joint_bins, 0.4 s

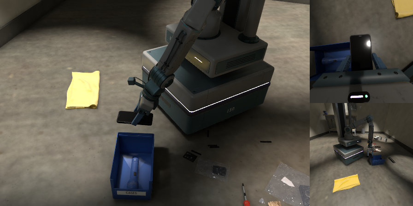R joints -54 62 -25 121 28 -6 -130, 469 147 193, 35 -25 -90, -57 -82 1, 66. Torso joints 20. Camera 887 943 1000, -41 -65 -63, -86 51 3

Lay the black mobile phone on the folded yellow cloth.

167 133 121 117 124 141 140 129 128
